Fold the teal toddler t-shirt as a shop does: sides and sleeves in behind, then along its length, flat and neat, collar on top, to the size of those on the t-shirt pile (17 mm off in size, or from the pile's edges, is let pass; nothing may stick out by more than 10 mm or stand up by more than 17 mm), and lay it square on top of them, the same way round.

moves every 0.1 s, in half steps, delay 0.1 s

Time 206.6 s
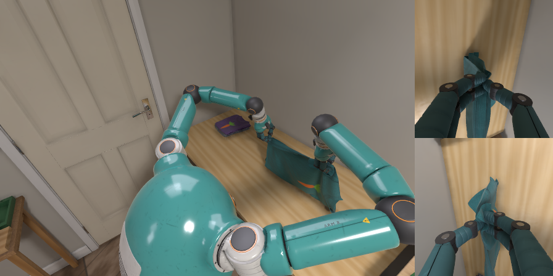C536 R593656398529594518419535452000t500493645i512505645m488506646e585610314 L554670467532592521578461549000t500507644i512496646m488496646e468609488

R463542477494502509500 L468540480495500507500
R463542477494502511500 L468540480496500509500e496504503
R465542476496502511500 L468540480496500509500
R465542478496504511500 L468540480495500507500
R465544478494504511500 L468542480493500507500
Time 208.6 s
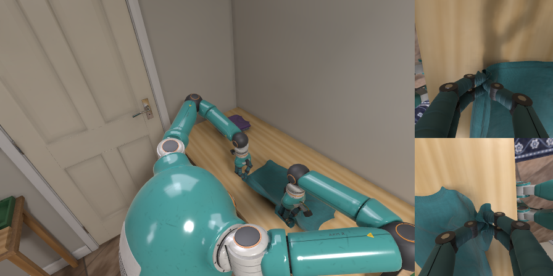C536 R556697374498600498408498460000t500493645i512505645m488506646e588626308 L521709446506600504584493553000t500507644i512496646m488496646e468622492

R475516485497504505500 L477516486497500505500
R475516485497502505500 L477514486
R477514484499502504500 L477512486498500502500
R479514486499504504500 L479512488499500504500
R483512487496504503500 L484510489
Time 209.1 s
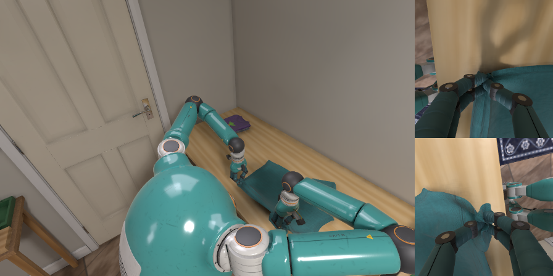C536 R548702369493600496407492464000t500493645i512505645m488506646e589630308 L514714441502600501584498554000t500507645i512496646m488496646e468626492

R484510489496502503500 L484508489498500502500
R486508491 L486508492
R491504494 L491504496498500502500
hold
R500500500
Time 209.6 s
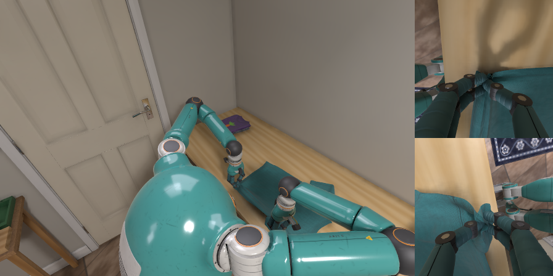C536 R544704366492599494407490465000t500493645i512505645m488506646e589631308 L510715439500600500584500554000t500507645i512496646m488496646e468627493

hold
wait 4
R505498503500498502500 L502500502
R509496506500496502500 L502498502
R514494509500494502500 L504496501500498500500
R516494511500492502500 L505496503
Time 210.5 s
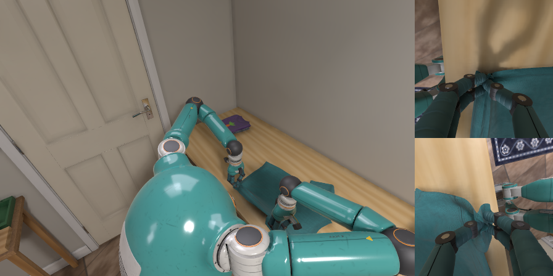C536 R545704367491599494407489464000t500493645i512505645m488506646e589631308 L511715439500600500584500554000t500507645i512496646m488496646e468627493

R519494513500492500500 L505496503500498500500
R521494514500490500500 L505496503
R521494516500488502500 L505496503500498498500
R523496516500488502500 L505496503500496500500
R524498518500488502500 L505496503
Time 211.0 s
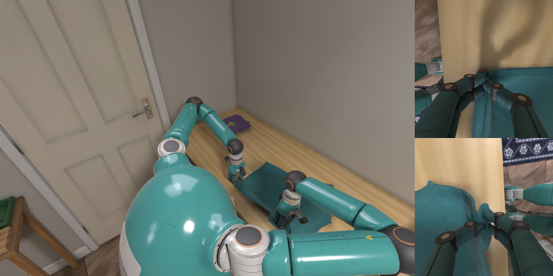C536 R550702370490599493411488455000t500493645i512505645m488506646e589631309 L512714440500600500583500555000t500507645i512496646m488496646e467626493

R526500517500486502500 L505498503498498502500
R526500517500486502500e500496510 L505500503
R526500517500486502500 L505502503498498502500
R528502519503484504500 L505502503497498505500
R528508519503484504500 L503502504497498505500
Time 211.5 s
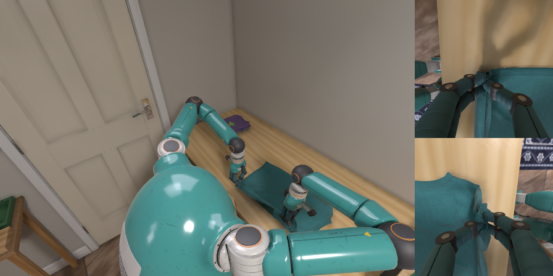C536 R558702376488599492419486443000t500493645i512505645m488506646e589631311 L513714441498600499582503557000t500507645i512496646m488496646e468626492

R528512517501484504500 L505502503499498504500
R526516517500482502500 L503502504499498504500
R526518517500482502500 L502502502497498505500
R524518518501484504500 L503504504
R521518516503486504500 L502504502498498502500e507496497
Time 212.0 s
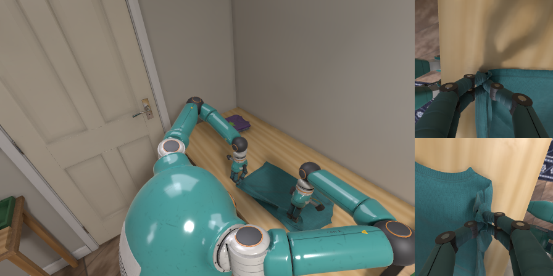C536 R565705380486599491429484432000t500493645i512505645m488506646e589634314 L514714441494600496581507559000t500507645i512496646m488496646e469626492

R521518514502486502500 L502504502497498505500
R521518512502488500500 L502502502
R519518513502490500500e498504513 L502504502498500502500
R516520511502492500500 L500506500498500502500
R514518511502492500500 L500504500499498504500
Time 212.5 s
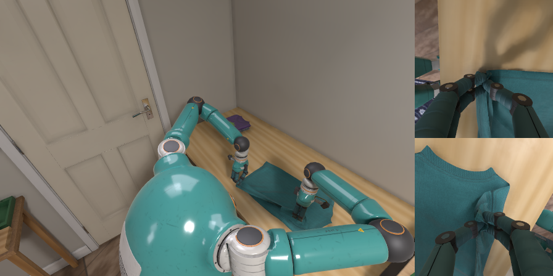C536 R570710384485598491438484423000t500493645i512505645m488506646e589637318 L515715442491599494580510559000t500507645i512496646m488496646e470626492

R512518508500492500500 L500506502
R512514508500494500500 L502504502498500502500
R509512506502494500500
R507510505 L500502500
R503506504500498500500 L500502500500498500500
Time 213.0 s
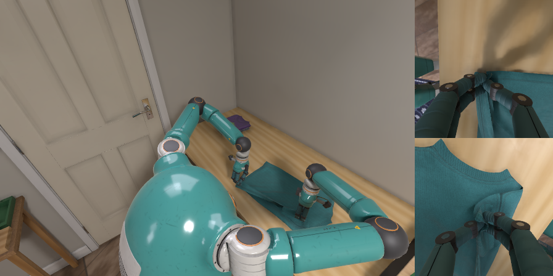C536 R574714387486599491443484419000t500493645i512505645m488506646e589640320 L515716442489599493579513560000t500507645i512496646m488496646e471627492

R500502502
hold
hold
R500500498502500498500t500527483m500478488 L500502500502500498500t500473483i500521488
R500502498505500495500t500517490i500489494m500488493 L500502498503500495500t500483490i500512493m500513493
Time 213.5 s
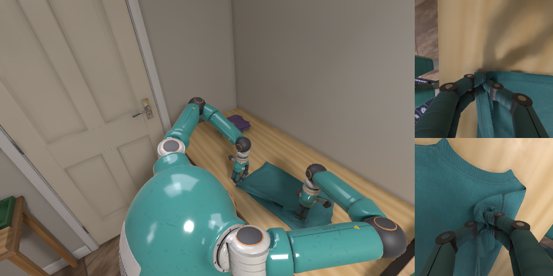C536 R574715387486599491444484419000t500493645i512505645m488506646e589640321 L515717442489599493578513561000t500507645i512496646m488496646e471627492

R500502500505500493500t500496498i500507499m500506499 L500502498503500495500t500504498i500493499m500493499
R498502500505500493500t500482501i500519501m500519501 L500502500503500493500t500518501i500480501m500479501
R498502500505500493500t500478501i500521501m500521501 L498502500503500493500t500522501i500477501m500477500
R498504498505500493500t500481502i500518502m500519502 L498502500503500493500t500519502m500481501
R500504500504500491500t500492501i500508501m500508501 L500502500505500493500t500508501i500492500m500491500
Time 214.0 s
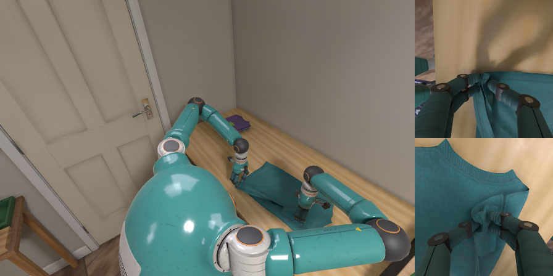C536 R574716387492600495443491418021t500480645i512519646m488519646e589640319 L515717442494600496579507561020t500520645i512482646m488482647e470627492

R500502500505500493500m500502500 L500502500505500495500m500497500
R500502500505500493500t500501500 L500502498503500495500
R500502498505500493500i500499500 L500502500503500493500m500501500
R500504500503500495500 L500502502
R501504504 L502502502
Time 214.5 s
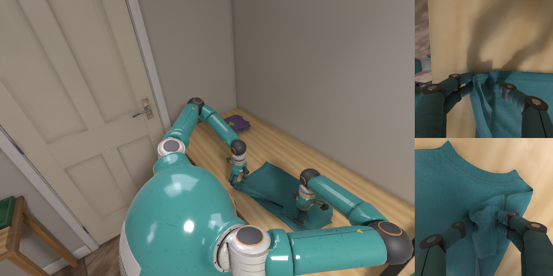C536 R574716387499600499443499418037t500473646i512527647m488526647e589639317 L515718442500600499579501561037t500528646i512474646m488473646e469627492

R501506506 L504504501
R503504506 L505504503
R508502509 L507502507
R511500516 L512500508
R514500520 L514500509
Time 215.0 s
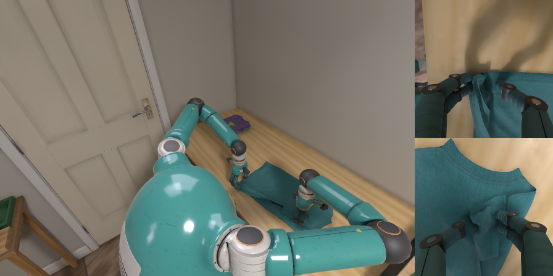C536 R575717389500600500443500418036t500473645i512526647m488526647e589640318 L516719443500600500579500561036t500528646i512474646m488474646e469628492

R512502518 L514500509
R512500518 L514500509
R514500518 L512500510
R514500518 L512500510
R512500518 L512500510
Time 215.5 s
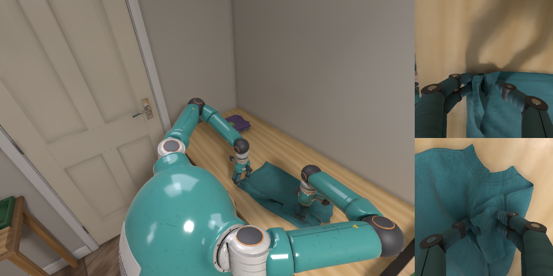C536 R579717394500600500443500418037t500473645i512526647m488526647e589641323 L520719445500600500579500561036t500528646i512474646m488474646e470628492

R512500518e499496516 L512500508
R512502518 L512500510
R514502518 L514500509
R514500518i500499500 L514500509
R512500518m500499500 L512500510
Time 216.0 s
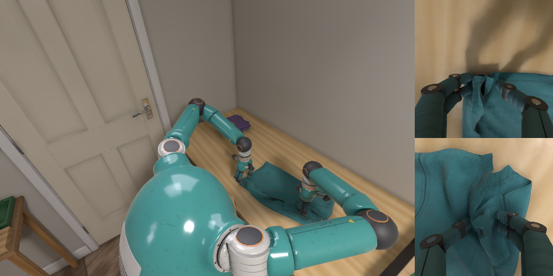C536 R582717399500600500443500418036t500473645i512526647m488527647e588641328 L523719448500600500579500561036t500528646i512474646m488474646e471628492

R512500518 L512500510
R514500518 L512500510
R514502518 L514500509
R512502518 L514500509
R512500518 L512500510
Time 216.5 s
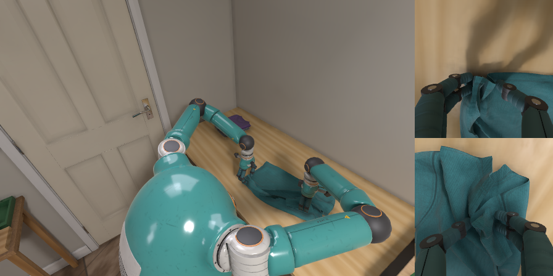C536 R585717404500600500443500418036t500473645i512526647m488526647e587642331 L527719451500600500579500561036t500528646i512474646m488474646e472629492

R514500518 L512500510e507494497
R514498518 L512498510
R509490513 L509488506
R506480509 L505480505
R505476507 L505476505
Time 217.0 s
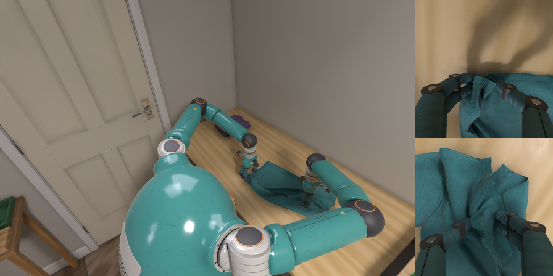C536 R588716408499600500443499418036t500473645i512526647m488526647e586642336 L530718453500600500579500561036t500528646i512474646m488474646e473628491

R503476506 L505476505
R501486504i500501500 L503486504
hold
R500500500
hold
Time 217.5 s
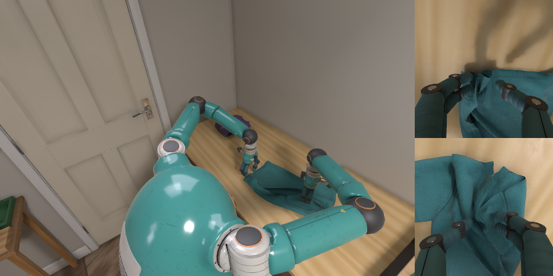C536 R589712409500600500443500418036t500473645i512526647m488526647e586640336 L531713454500600500579500561036t500528646i512474646m488474646e472626491

hold
R500506498503500495500 L500506498504500497500
R497510496509500492500 L497510496507500493500
R497512494509500494500 L497510494508500490500
R497512496509500494500e504498479 L497510496506500491500
R497512496509500494500e503496483 L497512496506500491500
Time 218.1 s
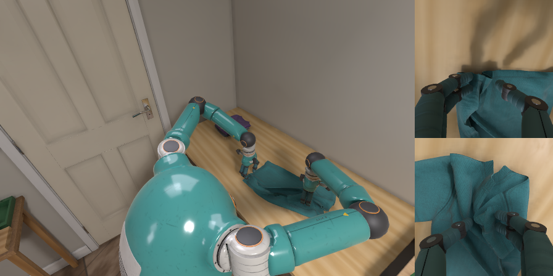C536 R589714409505600506443508418036t500473645i512526647m488526647e587641332 L530715453506600505579492561036t500528646i512474646m488474646e471626491

R497510496509500494500 L495512497506500491500
R497512496509500494500 L495512497506502491500
R495512497509500494500 L497510496507500493500
L500506498505500495500
R499502496m500501500 L498502498
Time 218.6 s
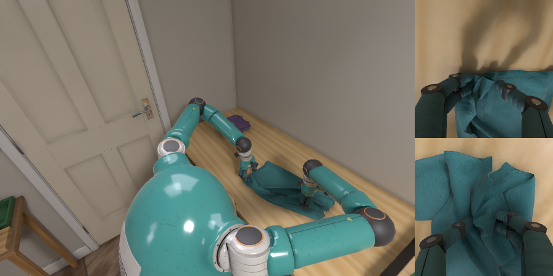C536 R588717408510599514444517419035t500473645i512526646m488525646e588641328 L530718453514598511578483560036t500528646i512474646m488475646e471628492

R494502491 L495500497m500499500
R489502484 L493500493
R488502482502500500500 L490500492
R488502482 L490500492
R488502482m500502501 L491500494
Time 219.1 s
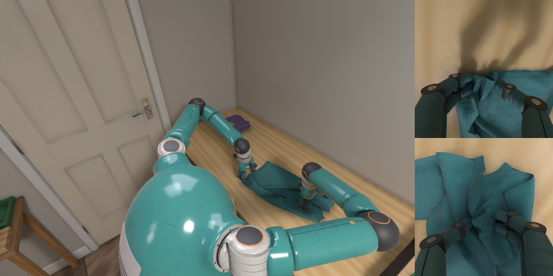C536 R586717405510598515444518419035t500473645i512525646m488525646e588641325 L528718451514598511578482560036t500528646i512474646m488474646e471628492

R486502482 L491500494
R486502480i500502501m500503501 L490500492
R488502480 L490500492
R488502480 L491500494
R488502482 L491500494
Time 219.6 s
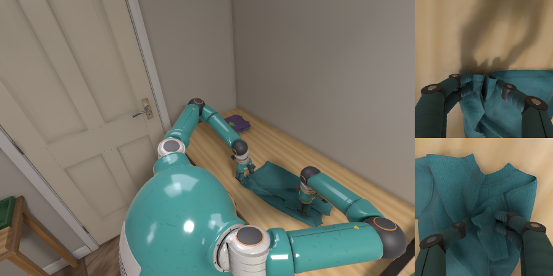C536 R582717399510598515444518419035t500473645i512525646m488525647e589640320 L525718449514598511578482560036t500528646i512474646m488474646e470628492

R488502482i500502501m500503501 L490500492
R488502480 L490500492
R488502480 L490500492e502494500
R488502480m500503500 L490500492
R486502482i500503500 L491500494
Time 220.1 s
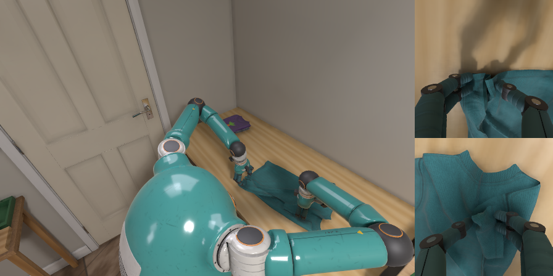C536 R579717394510598515444518419035t500473645i512525647m488526647e589640316 L522718447514598511578482560036t500528646i512474646m488474646e470628492

R488502482 L491500494
R488502482 L488500492
R488502480 L490500492
R488502480 L491500494
R488502480i500502501 L490500492
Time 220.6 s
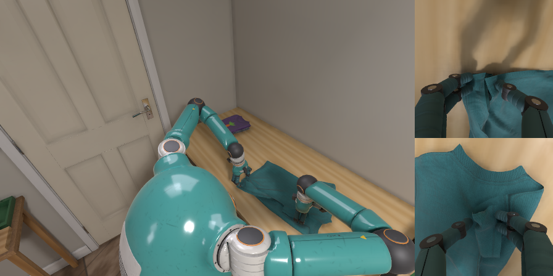C536 R576717389510598515444518419037t500473645i512526646m488527646e589640311 L519718445514598511578482560037t500528646i512474646m488474646e470628492

R486502482e498492490 L490500492
R488502482m500501501 L491500494
R494502489
L498502498
hold
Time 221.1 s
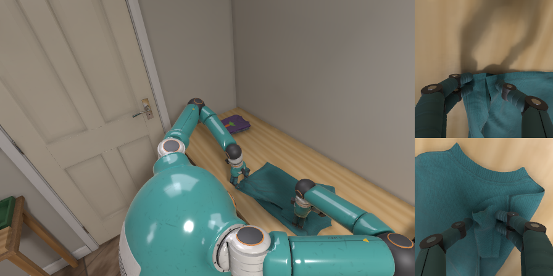C536 R573717386510598515444518419036t500473645i512526647m488526647e589638309 L518718444514598511578482560037t500528646i512474646m488474646e469628492

hold
Rm500502500
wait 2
L500502500498500502500
L500504498495502505500
L498504498495502507500
L498504498495502507500
Ri500502500 L495504497495502505500
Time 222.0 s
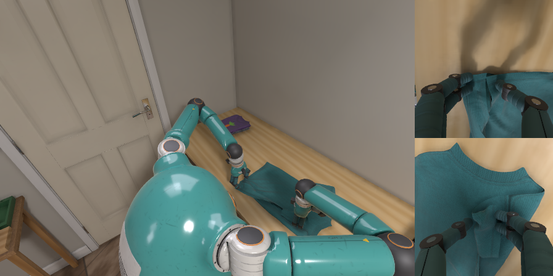C536 R573717386510598514444518419036t500473645i512526647m488526646e589638309 L517719443511599508579486559037t500528646i512474646m488474646e470628492

L489502494
L486500491
L486500489
L486502489
L484502491
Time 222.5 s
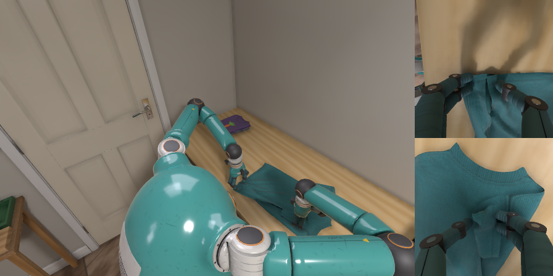C536 R573717386510598514444518419036t500473645i512526646m488526646e589638309 L514719441509599506580489559036t500528646i512474646m488474646e469629492

L484500491
L486500491
L486502489
L486502489i500499501
L486500491m500500501
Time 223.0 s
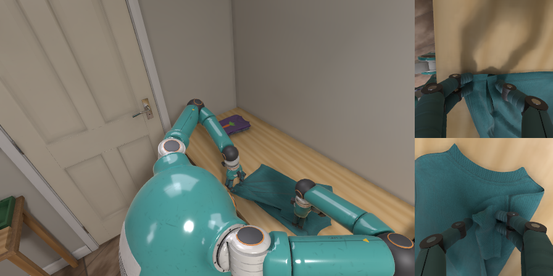C536 R573717386510598514444518419036t500473645i512526646m488526646e589638309 L510719438509599506580490559036t500528646i512474646m488474646e469630493

Ri500503501m500502501 L486502491e504498499
L491504477498502498500e532472486
L494506469496504499500e568424462
L491504485500502500500i500497501m500497501e582384441
Ri500502501 L486504503502498502500i500495501e582374419
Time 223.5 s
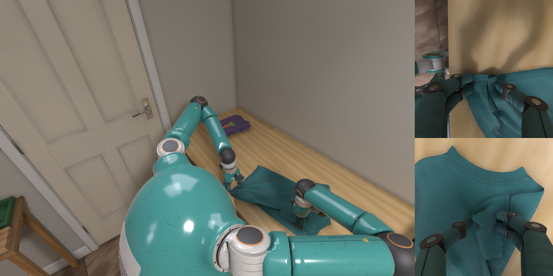C536 R573717386510598514444518419036t500473645i512526647m488526647e589639309 L507719433510599504581490558034t500528646i512477646m488477646e476622489

L484504501501498504500m500495501e589382393
L482504503501498506500m500495501e572412400
R500500502500500500500 L491502508i500494502e538456442
Lm500494501e511490484
Rm500502500 L498502502500500502500i500496501
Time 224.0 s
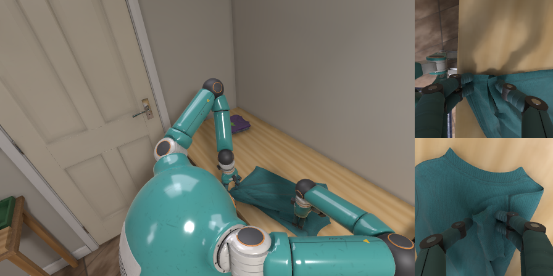C536 R573717385510598514444517419036t500473645i512526647m488526647e589639309 L504719434507600506580491559036t500528646i512474646m488475646e494596468

Li500496501
Lm500496501
Li500497501
R500494502
R502478500
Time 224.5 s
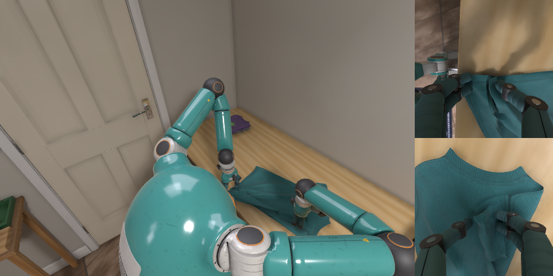C536 R573717386510599514444517419036t500473645i512526647m488527647e589638309 L504719434506600506580492559037t500528646i512473647m488474647e494595467

R502466502i500502500
R500462502500502500500i500500499m500499500 Lm500497501
R498466509498504502500i500498499 Li500498501
R494472520498508502500
R487476537498510502500
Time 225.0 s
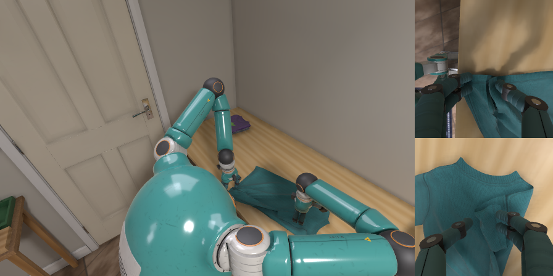C536 R573709386509599514443516420037t500473645i512527647m488527647e589634309 L504719434506600506580492559037t500528646i512473647m488473647e494595467

R478480555497512505500 Li500499500m500498501
R469482573497514505500
R464486588497514505500
R459488595497514507500e484500605
R457492594497516507500e476500605
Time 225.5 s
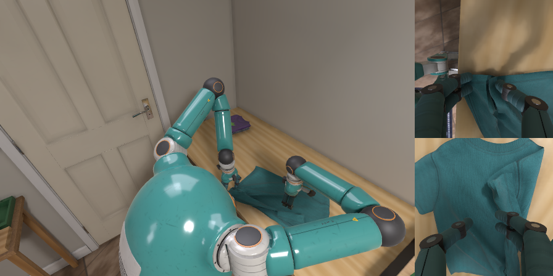C536 R566703403507599510433512427036t500473645i512526646m488527647e588634328 L504719434506600506580492559037t500528646i512473647m488473647e494595467

R456496590497516505500e470504598 Li500499500
R458500586498512502500
R457506582498512500500
R455510582498512500500
R456514578500510500500 Lm500498500
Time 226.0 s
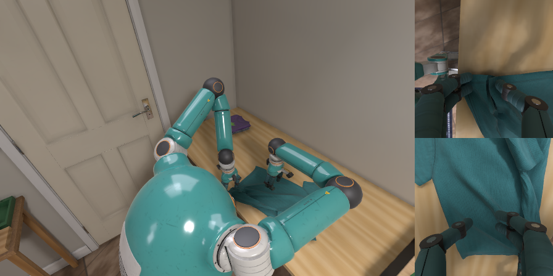C536 R553703429504600506423507437036t500473645i512526646m488527647e576637359 L504719434506600506580492559037t500528646i512473647m488473647e494595467

R459516573500510500500 Li500500501
R464518564500510500500e449510561 Li500501500m500499500
R470520553500510500500e455510550 Li500501500
R475522541500508502500e461514538 Lm500499501
R483526530498506502500
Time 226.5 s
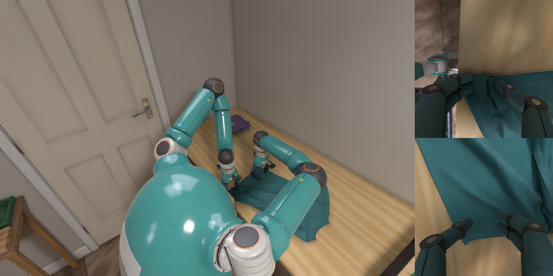C536 R543707446504600504417506444036t500473645i512526646m488527647e565640373 L504719434506600506580492559037t500528646i512474647m488474646e494595467

R490528522496504503500 Li500499500
R492534514495502505500
R496532509495500505500
R499526504
R498520500 L502504500
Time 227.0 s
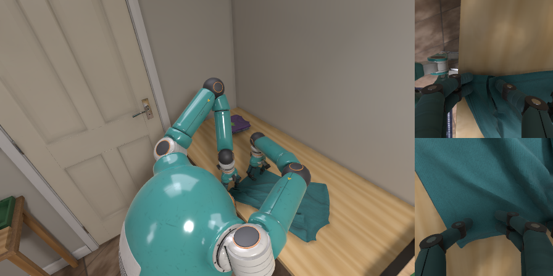C536 R540716451500600500415500447036t500473645i512526646m488527647e556646380 L504719434506600506581492559036t500528646i512474646m488474647e494595467

R500514500 Le494514513
R500512500
R500508500 L502506502e493518518
R502506500 Le495520515
Li500499501
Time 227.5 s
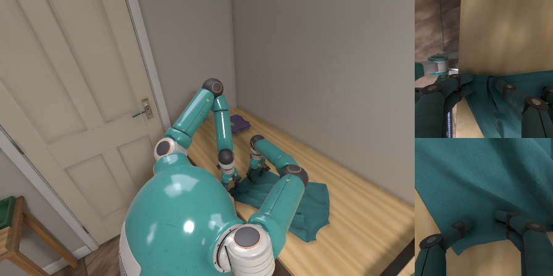C536 R539719451500600500415500447036t500473645i512526646m488526647e556648380 L504719434506600506581492559036t500528646i512474646m488474646e493597469

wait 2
Lt500499500i500498501
R505506503i500500501 Lm500497502
R511506506
R518506507m500499500 Lt500499499
R520506508
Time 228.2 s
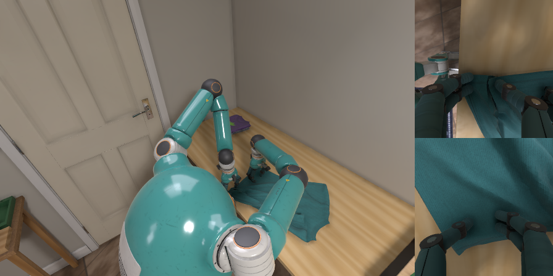C536 R541719452499600500416499446036t500473645i512527647m488527647e555648380 L503719434506600506581492559035t500527646i512475646m488475646e492598470

R520508508
R520506508 Li500497501
R520506508t500499500 Lt500501501
R520506508m500498500
R520506508i500498500
